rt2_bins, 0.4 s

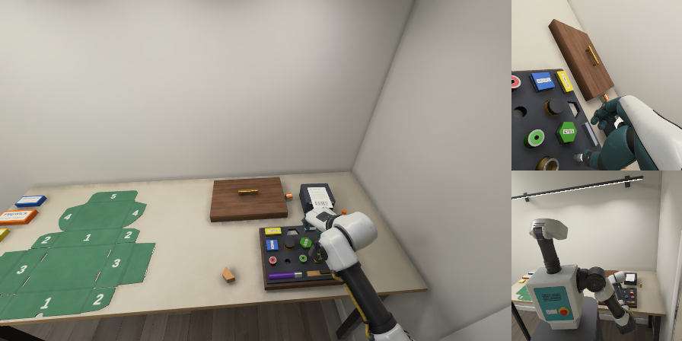R 417 -315 111, 15 -21 -97, 96 27 9, 40, tips 15 19 125, 24 74 125, 6 75 125, -10 40 66, -22 39 59. Base. Camera 72 -26 706, 75 -19 -63, -25 -97 0

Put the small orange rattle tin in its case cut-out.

0 201 124 128 135 123 109 146 128 128 128 128 128 128 128 128 128 128 128 128 128 128 128 128 128 128
